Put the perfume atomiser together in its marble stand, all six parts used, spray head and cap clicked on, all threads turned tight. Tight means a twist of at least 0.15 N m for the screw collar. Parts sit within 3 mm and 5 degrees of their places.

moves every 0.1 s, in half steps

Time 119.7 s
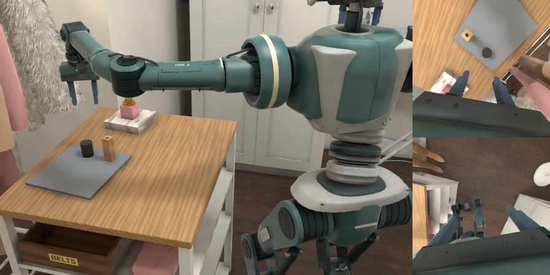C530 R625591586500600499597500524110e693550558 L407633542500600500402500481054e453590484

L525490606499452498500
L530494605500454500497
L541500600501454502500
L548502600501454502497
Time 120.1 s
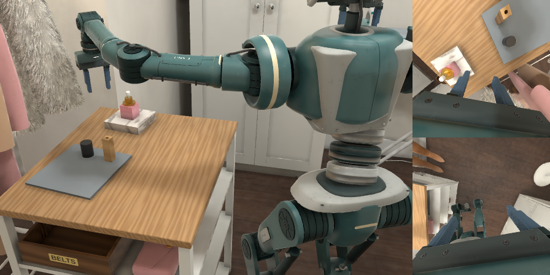C530 R625591586500600499597500524110e693550557 L414632563501600499414500449051e455588502

L555504596500454500500
L559508591500454500497
L558528582500448500500
L551548569500444500500
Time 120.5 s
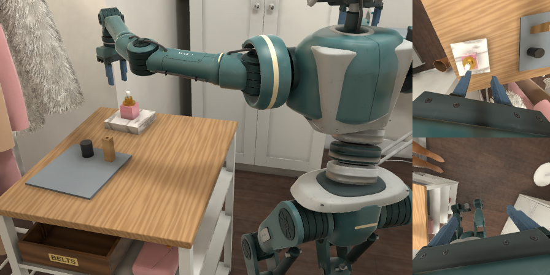C530 R625591586500600499597500524110e693550557 L425635582501600499436500423045e459589516

L532562544500452500500
L515560522500464500500
L503538505500480500500
L501514502
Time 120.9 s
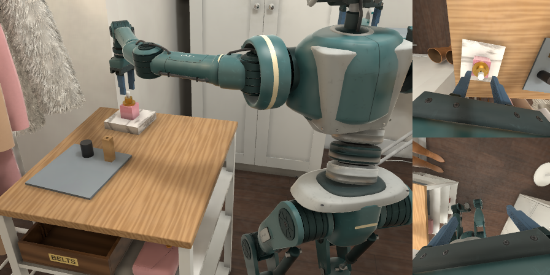C530 R625591586500600499597500524110e693550557 L430646588501600499459499409045e461593521

hold
hold
L500518500
L500534500
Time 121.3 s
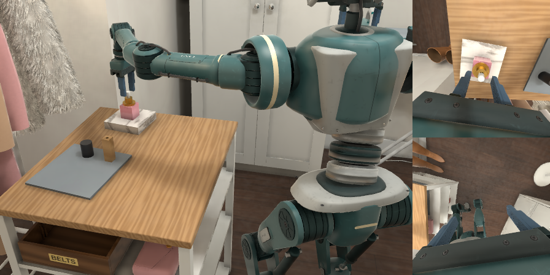C530 R625591586500600499597500524110e693550557 L430648588501600499459499409045e461594521

L500542500
L500536500501500502500
L500522500
hold
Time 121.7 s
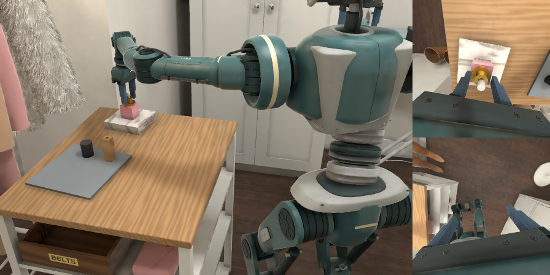C530 R625591586500600499597500524110e693550557 L430654588500600500459500409045e461597520

hold
L498500501500500500494
hold
L500500500500500500494
L500500500500500500494
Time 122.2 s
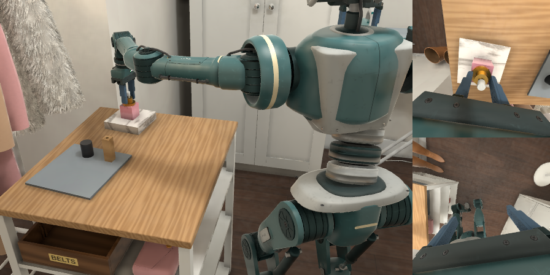C530 R625591586500600499597500524110e693550557 L430655588500600500459500409038e461597520

L500500500
L500500500500500500494
hold
L500500500500500500494
hold
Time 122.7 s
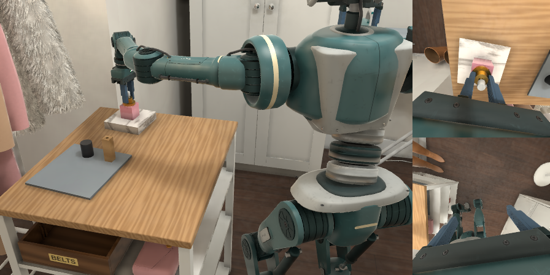C530 R625591586500600499597500524110e693550557 L430655588500600500459500409027e461597520

L500500500500500500494
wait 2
L500500500500546500500
L500500500500592500500
L500500500500616500500
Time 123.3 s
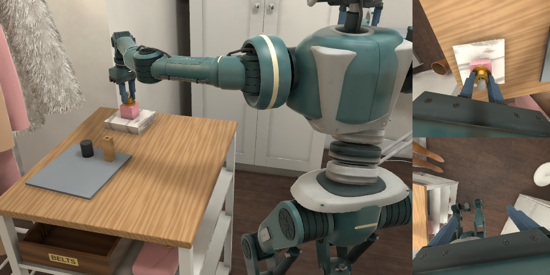C530 R625591586500600499597500524110e693550557 L430654589500600500426500432028e461597520

L502500499500618500500
L500500500500618500500
L499500498500618500500
L500500500500620500500
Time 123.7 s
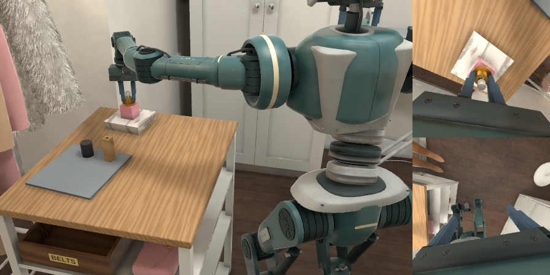C530 R625591586500600499597500524110e693550557 L430654589501600500400501510028e461597520

L499500498500618500500
L499500498500618500500
L498500501500610500500
L498500501500570500500
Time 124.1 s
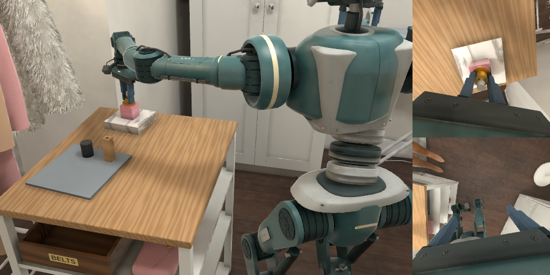C530 R625591586500600499597500524110e693550557 L430654588501600499436501577027e461597520

L501500502500530500500
hold
hold
L500500500500544500500
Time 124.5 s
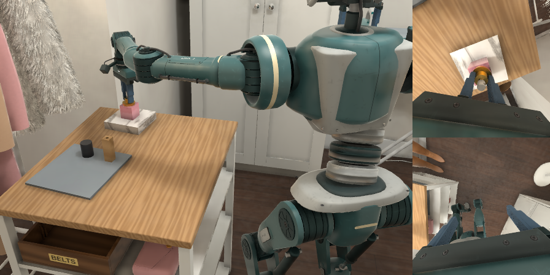C530 R625591586500600499597500524110e693550557 L430654588501600499443501582027e461596520

L500500500500588500500
L500500500500610500500
L500500500500612500500
L501500502500600500504
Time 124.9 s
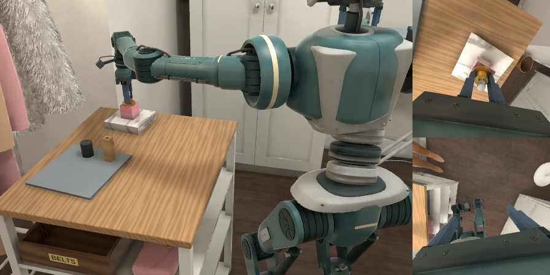C530 R625591586500600499597500524110e693550557 L430654588500600499515501599028e461596520

L500500500500584500500
L500500500500564500500
L500500500500548500500
L500500500500530500500
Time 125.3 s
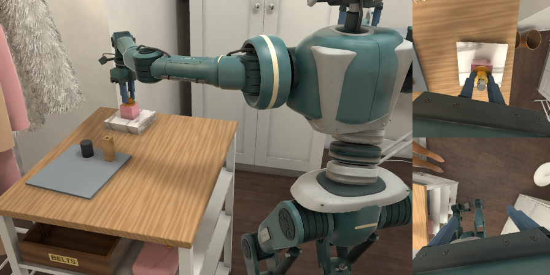C530 R625591586500600499597500524110e693550557 L430654588500600500554500584027e461596520

L500500500500518500504
L500500500500512500500
L500500500500510500500
L500500500500508500500
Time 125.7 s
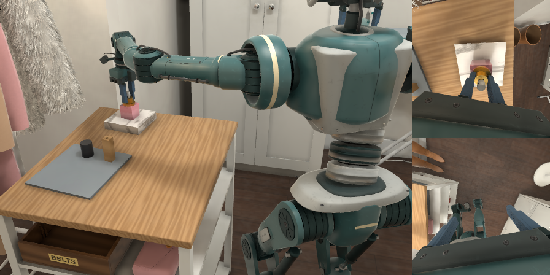C530 R625591586500600499597500524110e693550557 L430654588500600500560500580027e461596520

L500500500500508500500
hold
hold
L500500500500502500516
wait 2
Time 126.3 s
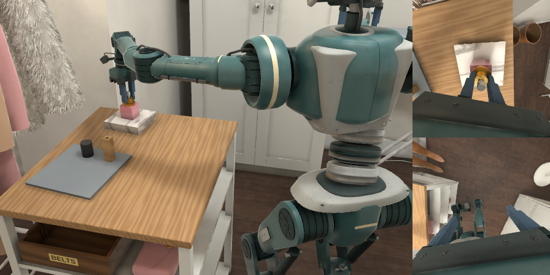C530 R625591586500600499597500524110e693550557 L430654589500600500561500579027e461596520

hold
hold
hold
hold
hold
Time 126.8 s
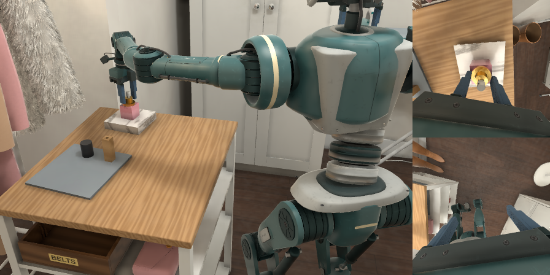C530 R625591586500600499597500524110e693550557 L430654589500600500562500579043e461596520

L502472499500496500500
L501440497500492500500e494468499
L499410496500488500500
L494402487500486500504
